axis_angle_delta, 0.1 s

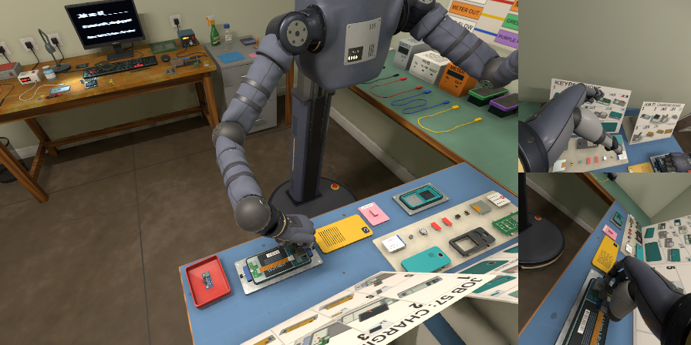R 461 -406 50, 0 2 -100, 8 100 2, 5, tips 17 32 106, 18 60 108, 7 44 67, -10 41 60, -21 40 54. L 607 79 398, 5 -83 -55, -99 -10 5, 96, tips 15 12 123, 21 -106 124, 4 -106 125, -13 -107 122, -28 -104 102. Base. Camera 792 -621 680, -68 26 -69, 41 91 -5

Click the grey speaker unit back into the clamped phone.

right position: 0.1 -5.5 0.0; rotation: -0.97 -0.18 -0.17 1.0; gripper: 0.0; thumb: 0.0 0.3 -0.2; index: 0.0 -0.5 -0.2; middle: 0.0 0.0 0.0; ring: 0.0 0.0 0.0; little: 0.0 0.0 0.0
left position: 0.0 0.0 0.0
base: 0.0 0.0 0.0
